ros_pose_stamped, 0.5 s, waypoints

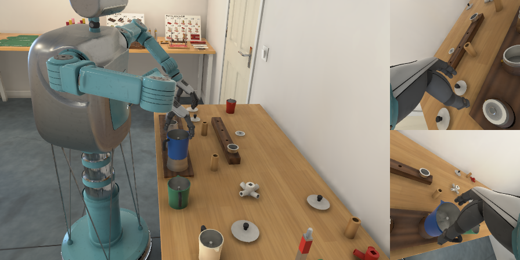R 379 -57 978, -1 0 -100, 94 -33 -1, 96, tips 15 -10 124, 22 103 125, 4 104 125. L 351 378 899, 0 0 -100, -98 22 0, 74, tips 15 -2 124, 21 -91 126, 4 -91 125. Base. Camera 521 -1055 1532, -7 88 -48, 99 11 5
right_pose: {position: {x: 0.3785, y: -0.0575, z: 0.9781}, orientation: {x: -0.816, y: -0.579, z: 0.002, w: 0.002}}
right_gripper: {position: 0.0960}
right_thumb: {thumb_x: 0.0145, thumb_y: -0.0100, thumb_z: 0.1237}
right_index: {index_x: 0.0215, index_y: 0.1032, index_z: 0.1251}
right_middle: {middle_x: 0.0039, middle_y: 0.1038, middle_z: 0.1251}
left_pose: {position: {x: 0.3514, y: 0.3784, z: 0.8987}, orientation: {x: 0.626, y: -0.780, z: -0.001, w: 0.001}}
left_gripper: {position: 0.0738}
left_thumb: {thumb_x: 0.0151, thumb_y: -0.0023, thumb_z: 0.1245}
left_index: {index_x: 0.0213, index_y: -0.0910, index_z: 0.1257}
left_middle: {middle_x: 0.0042, middle_y: -0.0910, middle_z: 0.1254}
base: {forward: 0.0000, left: 0.0000, turn_left: 0.000}

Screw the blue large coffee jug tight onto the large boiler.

right_pose: {position: {x: 0.3787, y: -0.0575, z: 0.9837}, orientation: {x: -0.540, y: -0.842, z: 0.004, w: -0.001}}
right_thumb: {thumb_x: 0.0148, thumb_y: -0.0101, thumb_z: 0.1237}
right_index: {index_x: 0.0214, index_y: 0.1039, index_z: 0.1252}
right_middle: {middle_x: 0.0035, middle_y: 0.1036, middle_z: 0.1251}
left_pose: {position: {x: 0.3514, y: 0.3784, z: 0.8985}, orientation: {x: 0.626, y: -0.780, z: -0.002, w: 0.001}}
left_gripper: {position: 0.0742}
left_thumb: {thumb_x: 0.0152, thumb_y: -0.0016, thumb_z: 0.1245}
left_index: {index_x: 0.0213, index_y: -0.0912, index_z: 0.1256}
left_middle: {middle_x: 0.0043, middle_y: -0.0913, middle_z: 0.1254}
